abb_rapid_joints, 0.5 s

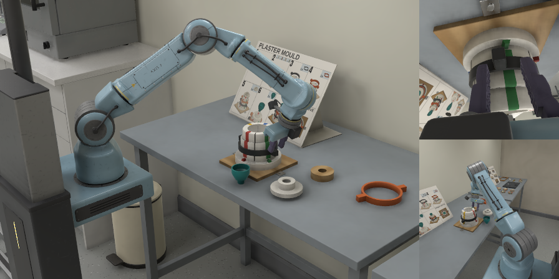R joints 27 50 -26 81 10 88 -1, 508 -332 944, 0 37 -93, -100 -1 0, 34. Torso joints 535. Base. Camera -694 -1514 1714, 56 72 -41, 78 -63 -4
MoveAbsJ [26.9,50.0,-26.4,80.9,10.0,88.1,-1.0], vmax, fine, tool0;
g_MoveTo 33.8;
Set_torso [534.6];
Set_base [0.0,0.0,0.0];

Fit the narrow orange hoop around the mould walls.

MoveAbsJ [32.0,54.1,-24.5,68.0,-0.2,81.0,-17.5], vmax, fine, tool0;
g_MoveTo 34.3;
Set_base [0.0,0.2,0.0];
